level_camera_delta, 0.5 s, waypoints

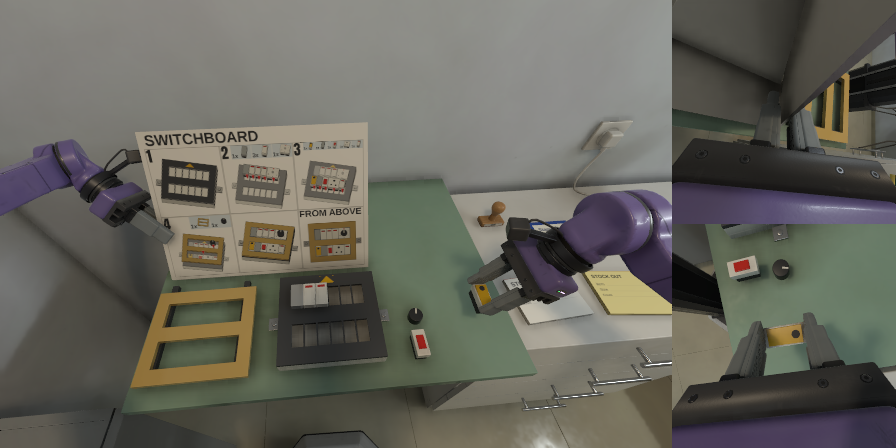R 253 458 239, -50 87 -2, -5 -1 100, 44. L -340 461 375, 74 61 -29, 7 -50 -86, 14. Base. Camera 554, 0 76 66, 100 0 0

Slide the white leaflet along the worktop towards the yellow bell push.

R500500500500500500490 L516501502500500500486 B500500500
